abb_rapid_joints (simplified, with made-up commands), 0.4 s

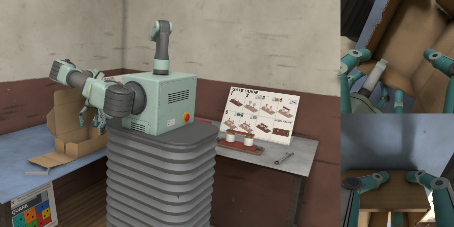R joints 84 39 -97 115 -114 77 78, 434 -94 40, -3 31 -95, -90 40 16, 36, tips 0 -26 147, 22 13 147, -23 13 147. L joints 100 -2 -106 79 -106 109 107, 459 -38 110, -14 19 -97, 43 89 12, 103, tips 0 58 147, 50 -29 147, -57 -28 147. Torso joints 338. Base. Camera -713 1006 590, 54 -80 -25, -82 -57 6
T_ROB_R: MoveAbsJ [84.2,39.3,-96.7,114.6,-114.4,77.3,78.0], v10, fine, tool0;
T_ROB_R: g_MoveTo 36.0;
T_ROB_R: Set_thumb [0.0,-26.2,146.6];
T_ROB_R: Set_index [22.3,13.3,146.7];
T_ROB_R: Set_middle [-22.5,12.8,146.8];
T_ROB_L: MoveAbsJ [100.3,-1.7,-105.5,79.0,-106.1,108.7,107.1], v10, fine, tool0;
T_ROB_L: g_MoveTo 103.2;
T_ROB_L: Set_thumb [0.0,57.9,146.9];
T_ROB_L: Set_index [49.9,-28.8,146.7];
T_ROB_L: Set_middle [-56.5,-28.4,146.5];
Set_torso [337.8];
Set_base [0.0,0.0,0.0];

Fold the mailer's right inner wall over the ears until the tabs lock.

T_ROB_R: MoveAbsJ [84.2,39.2,-96.7,114.4,-114.3,77.3,77.8], v10, fine, tool0;
T_ROB_R: g_MoveTo 36.1;
T_ROB_R: Set_thumb [0.0,-26.5,146.4];
T_ROB_R: Set_index [22.3,13.4,146.6];
T_ROB_R: Set_middle [-21.7,12.9,146.6];
T_ROB_L: MoveAbsJ [98.7,-1.2,-106.3,79.5,-106.9,107.3,107.8], v30, fine, tool0;
T_ROB_L: g_MoveTo 100.4;
T_ROB_L: Set_thumb [0.0,57.4,146.9];
T_ROB_L: Set_index [50.0,-28.8,146.7];
T_ROB_L: Set_middle [-50.6,-29.1,147.3];
Set_base [0.1,0.0,0.0];
